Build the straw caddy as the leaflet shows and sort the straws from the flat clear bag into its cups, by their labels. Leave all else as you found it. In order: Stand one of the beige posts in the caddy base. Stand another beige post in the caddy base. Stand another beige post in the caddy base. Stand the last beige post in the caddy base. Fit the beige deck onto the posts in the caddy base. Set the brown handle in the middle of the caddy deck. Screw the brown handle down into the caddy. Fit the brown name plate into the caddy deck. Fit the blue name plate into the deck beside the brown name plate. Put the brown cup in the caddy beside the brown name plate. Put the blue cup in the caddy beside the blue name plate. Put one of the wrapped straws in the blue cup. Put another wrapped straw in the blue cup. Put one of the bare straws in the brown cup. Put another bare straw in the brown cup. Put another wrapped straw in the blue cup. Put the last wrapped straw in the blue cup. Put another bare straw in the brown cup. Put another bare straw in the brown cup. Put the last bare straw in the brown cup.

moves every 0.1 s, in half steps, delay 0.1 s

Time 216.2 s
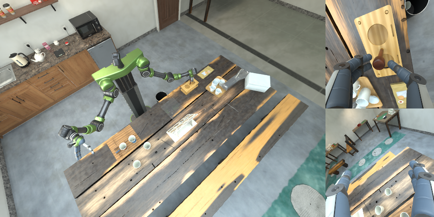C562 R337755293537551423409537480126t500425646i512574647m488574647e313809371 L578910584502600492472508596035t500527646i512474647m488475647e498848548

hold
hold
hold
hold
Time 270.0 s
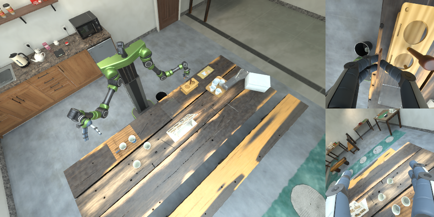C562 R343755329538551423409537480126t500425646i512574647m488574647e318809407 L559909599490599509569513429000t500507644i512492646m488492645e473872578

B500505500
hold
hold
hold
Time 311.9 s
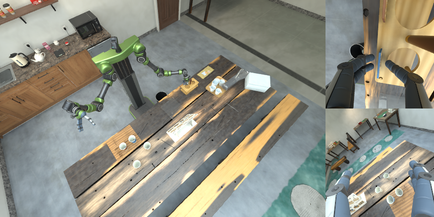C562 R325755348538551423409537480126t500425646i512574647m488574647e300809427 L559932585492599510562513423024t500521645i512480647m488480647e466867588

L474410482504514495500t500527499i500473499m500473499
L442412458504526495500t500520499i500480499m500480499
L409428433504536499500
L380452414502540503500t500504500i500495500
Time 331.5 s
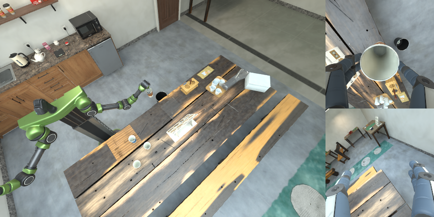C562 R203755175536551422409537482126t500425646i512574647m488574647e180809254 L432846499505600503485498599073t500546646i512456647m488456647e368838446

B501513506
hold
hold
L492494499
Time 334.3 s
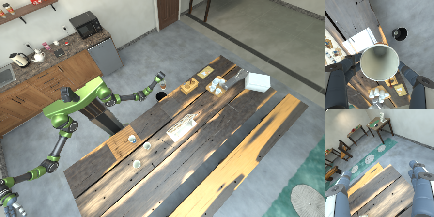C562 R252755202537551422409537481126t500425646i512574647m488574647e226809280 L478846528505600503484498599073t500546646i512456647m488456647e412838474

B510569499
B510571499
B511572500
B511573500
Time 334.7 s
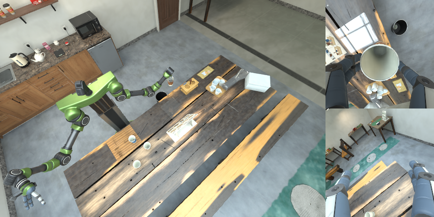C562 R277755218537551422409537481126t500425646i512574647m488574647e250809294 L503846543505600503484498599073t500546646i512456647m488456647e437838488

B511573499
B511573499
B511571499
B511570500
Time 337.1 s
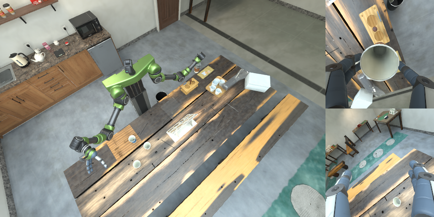C562 R366755270536551422409537482126t500425646i512574647m488574647e343809348 L594846594505600503485498599073t500546646i512456647m488456647e530838541

hold
R500504503e502506499 L498506501e502506499
R496516501e502518499 L498516501e500518500
R496534501e500534500 L496532501e500534500
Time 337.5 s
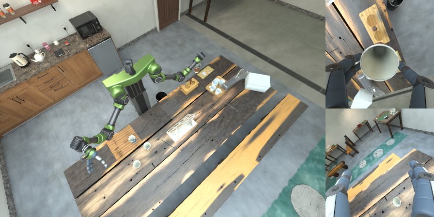C562 R366755270536551422409537481126t500425646i512574647m488574647e343809348 L594847594505600503485498599073t500546646i512456647m488456647e530839541

R496548501e500548500 L497548502e499548498
R497562502e501562502 L498562501e498558497
R498564501e501564502 L498564501e498560497
R498562501e501562502 L498562501e499558498
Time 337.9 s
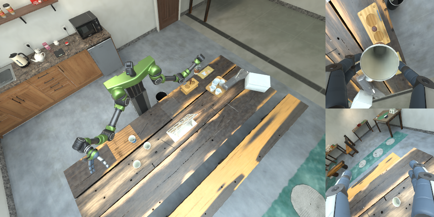C562 R366763270536551422409537482126t500425646i512574647m488574647e343816349 L594855594505600503485498599073t500546646i512456647m488456647e530845541

R497556502e503558500 L498556501e499556498
R497556502e502556499 L498554501e500554500
R497556502e500556500 L498554501e500556500
R497556502e502556499 L498554501e502556499
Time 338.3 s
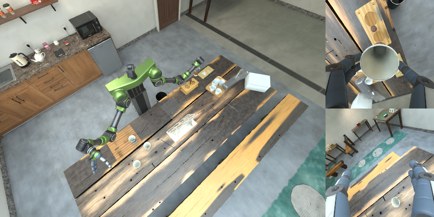C562 R366773270536551422409537482126t500425646i512574647m488574647e343826349 L594865594505600503485498599073t500546646i512456647m488456647e530854541

R498554501e502556499 L498554501e502556499
R498554501e502556499 L498554501e500556500
R498554501e502554499 L498554501e500556500
R497554502e502556499 L497554502e500556500
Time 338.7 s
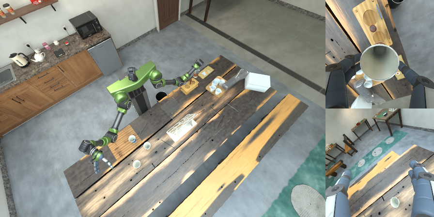C562 R366782270536551422409537482126t500425646i512574647m488574647e343835349 L594874594505600503485498599073t500546646i512456647m488456647e530864541

R497554502e502556499 L497554502e500556500
R497548502e500550497 L497548502e503552500
R497538502e500540497 L498538501e504544502
hold
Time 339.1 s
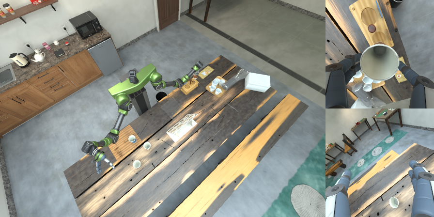C562 R366790270536551422409537482126t500425646i512574647m488574647e343844349 L594881594505600503485498599073t500546646i512456647m488456647e530873541

hold
L498502501
hold
hold
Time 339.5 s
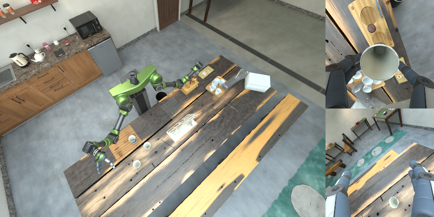C562 R366792270536551422409537482126t500425646i512574647m488574647e343846348 L594884594505600503485498599073t500546646i512456647m488456647e530876541

hold
L491522501500502503500
L485546503499502506500
L482576503497500510500
L482590503494498509500
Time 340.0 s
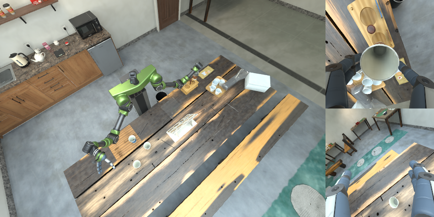C562 R366793270536551422409537482126t500425646i512574647m488574647e343846349 L594885594505600503485498599073t500546646i512456647m488456647e529877541

L487582502
L491560501
L496532501
hold
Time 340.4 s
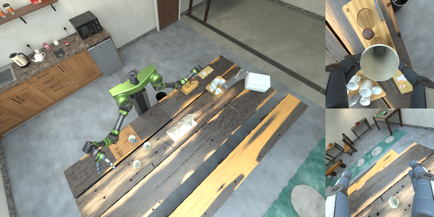C562 R366793270536551422409537482126t500425646i512574647m488574647e343846349 L591900594500600500485500599073t500546646i512456647m488456647e526882540

hold
hold
L498500501
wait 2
L497510500
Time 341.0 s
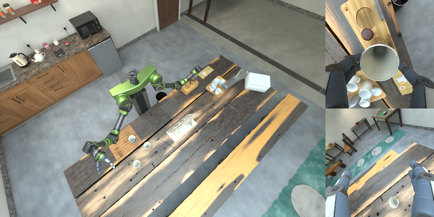C562 R366793270536551422409537482126t500425646i512574647m488574647e343846349 L591901594500600500485500599073t500546646i512456647m488456647e526883540

L495522496
L494540495
L495552496
L496562498
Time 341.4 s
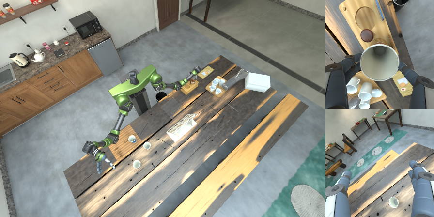C562 R366793270536551422409537482126t500425646i512574647m488574647e343846349 L591905593500600500485500599073t500546646i512456647m488456647e525884539

L494566499
L494564499
L493562498
L496554498
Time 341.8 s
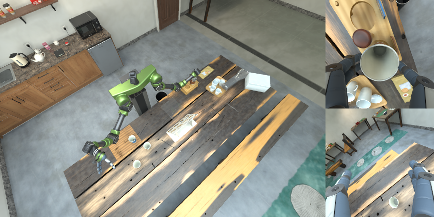C562 R366793270536551422409537482126t500425646i512574647m488574647e343846349 L590914593500600500485500599073t500546646i512456647m488456647e522888537

L496548498
L496538498
L497530500
L498522501
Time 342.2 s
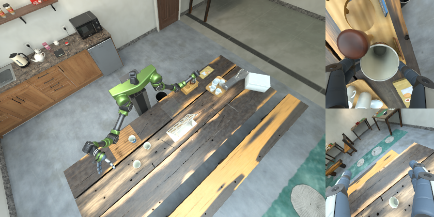C562 R366793270536551422409537482126t500425646i512574647m488574647e343846349 L589923592500600500485500599073t500546646i512456647m488456647e520891536

L498516501
hold
hold
hold
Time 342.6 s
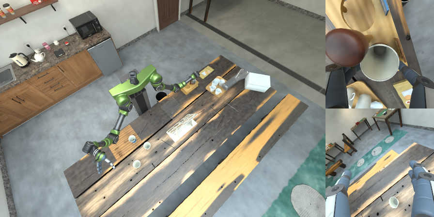C562 R366793270536551422409537482126t500425646i512574647m488574647e343846349 L589926592500600500485500599073t500546646i512456647m488456647e519892536

hold
Lt500499500m500501500
Lt500501500i500499500m500499500
Lt500502500i500497500m500498500
Lt500504500i500496500m500496500
Lt500505500i500495500m500495500
Lt500508500i500491500m500491500
Lt500507500
hold
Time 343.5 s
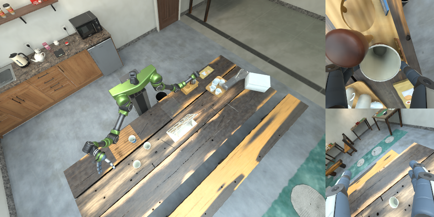C562 R366793270536551422409537482126t500425646i512574647m488574647e343846349 L589926592500600500485500599089t500554646i512448647m488448647e519892536

hold
Lm500499500
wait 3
L498496501t500503500i500497500m500497500
L498482501
L502464496t500502500
L517438473501504494500
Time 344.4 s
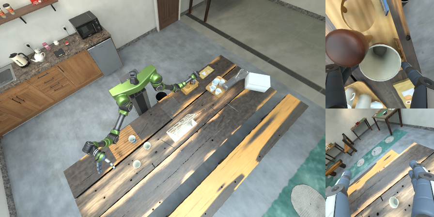C562 R366793270536551422409537482126t500425646i512574647m488574647e343846349 L589925592500600500485500599099t500559646i512443647m488443647e519892536

L536420441502508489500
L556412407500514483500
L567414382500516480500
L568422363496516478500
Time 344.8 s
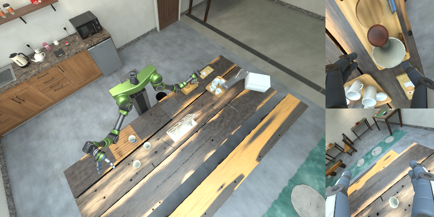C562 R366793270536551422409537482126t500425646i512574647m488574647e343846349 L594914585505600501488500599100t500559646i512442647m488442647e521891533

L567432354495516476500
L566444350489514475500
L564456347488514477500
L563468342483510477500
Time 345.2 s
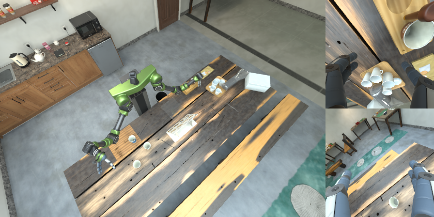C562 R366793270536551422409537482126t500425646i512574647m488574647e343846349 L605903562517598498497503600100t500559646i512442647m488442647e525891524

L561478339481508477500
L558488336477506479500
L556494335476502481500
L553500335473500483500
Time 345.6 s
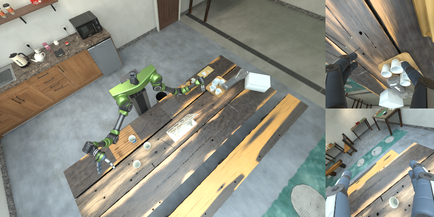C562 R366793270536551422409537482126t500425646i512574647m488574647e343846349 L616899536529595488503512599100t500559646i512442647m488442647e527890514

L550506335471496484500
L544510334469494485500
L539512333469490488500
L532514330467488489500
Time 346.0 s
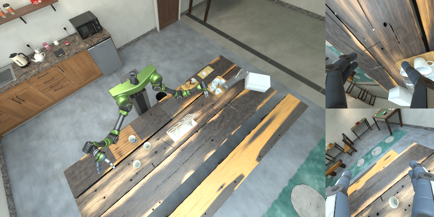C562 R366793270536551422409537482126t500425646i512574647m488574647e342846349 L624899509538589474503526596100t500559646i512442647m488442647e529890505

L528514328467484492500
L522514327467482492500
L515514328466480495500
L507512326466478498500
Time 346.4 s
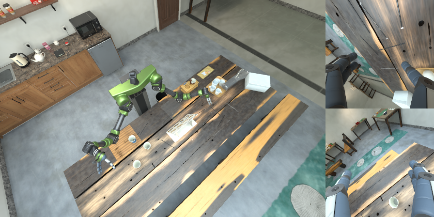C562 R366793270536551422409537482126t500425646i512574647m488574647e342846349 L629901484544582464499541591100t500559646i512442647m488442647e529889495

L498510325467476499500
L491508325467474502500
L482506327467472502500
L471506328468472504500
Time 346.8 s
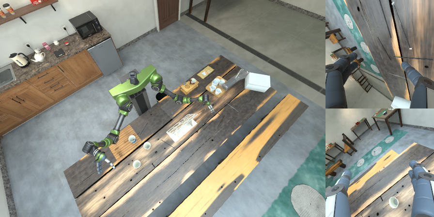C562 R366793270536551422409537482126t500425646i512574647m488574647e342846349 L630903452551574455487558580100t500559646i512442647m488442647e528887485

L462504330469470505500
L450502331470470507500
L441500335470468510500
L429498339470470510500
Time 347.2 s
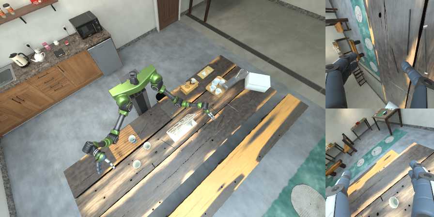C562 R366793270536551422409537482126t500425646i512574647m488574647e342846349 L626904427556568452475569568100t500559646i512442647m488442647e525886473

L420496343471470511500
L409498349472472513500
L399498356475472516500
L389500365476472518500
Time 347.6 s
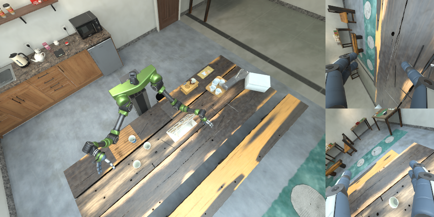C562 R366793270536551422409537482126t500425646i512574647m488574647e342846349 L613904398561563452458577548100t500559646i512442647m488442647e520886462

L387502377476474518500
L415502414482482513500
hold
hold
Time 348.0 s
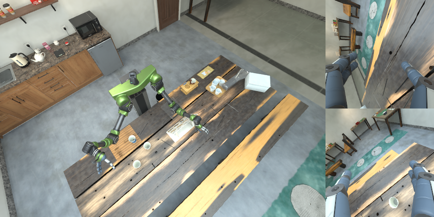C562 R365793270536551422409537482126t500425646i512574647m488574647e342846349 L595904377562563453446578531100t500559646i512442647m488442647e512886454

hold
hold
hold
hold
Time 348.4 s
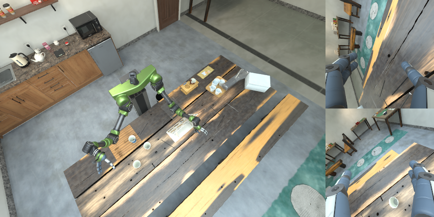C562 R366793270536551422409537482126t500425646i512574647m488574647e342846349 L593904375562563453444578529100t500559646i512442647m488442647e511886453

L456502467493494508500
L413504435486486515500
L371508408482480523500
L354508406480476527500
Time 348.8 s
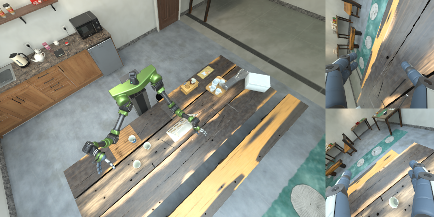C562 R366793270536551422409537482126t500425646i512574647m488574647e342846349 L589905371562563453441577526100t500559646i512442647m488442647e509887452

L346508412482476530500
L343506421484478532500
L339500429485478533500
L335500437486480535500
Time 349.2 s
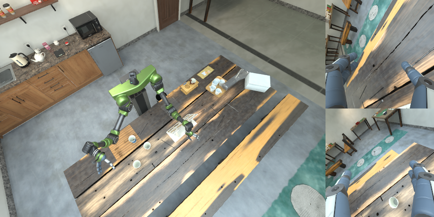C562 R365793269536551422409537482126t500425646i512574647m488574647e342846349 L568906358559567454429570512100t500559646i512442647m488442647e500889446

L333494444489480535500
L331492452493480535500
L330486458495482534500
L328484465498484534500
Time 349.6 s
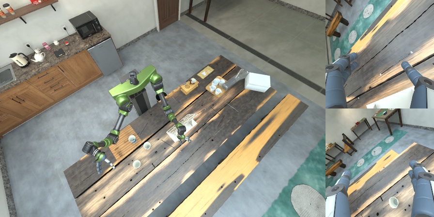C562 R366793270536551422409537482126t500425646i512574647m488574647e342846349 L538906347549575457416553496100t500559646i512442647m488442647e490890442

L328482472499486533500
L326478479502486533500
L326476486504488532500
L327474490505490531500
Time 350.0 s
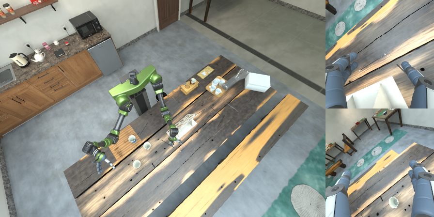C562 R365793270536551422409537482126t500425646i512574647m488574647e342846349 L513904342540582460409539489100t500559646i512442647m488442647e481891439

L326474496506492528500
L325474502509494526500
L325474509511496525500
L326474513512498523500
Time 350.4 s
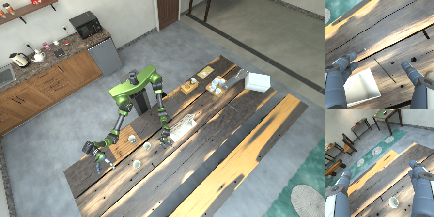C562 R365793270536551422409537482126t500425646i512574647m488574647e343846349 L485900340529589464404525484100t500559646i512442647m488442647e471890436

L328476519512502523500
L326480523514504522500
L327486528514506519500
L326490533517508517500
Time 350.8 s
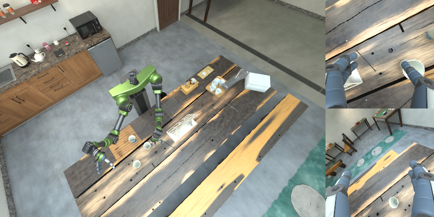C562 R365793270536551422409537482126t500425646i512574647m488574647e343846349 L456897342517594471402513485100t500559646i512442647m488442647e461889434

L328496536518512514500
L328504539517514513500
L329514544517518510500
L331524547517520510500
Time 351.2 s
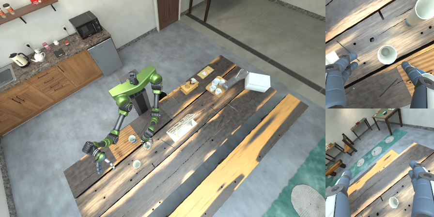C562 R365793270536551422409537482126t500425646i512574647m488574647e343846349 L425896348507598480401505491100t500559646i512442647m488442647e449887433

L335536552518524507500
L340546555516526505500
L345558559517530503500
L353564563516530501500
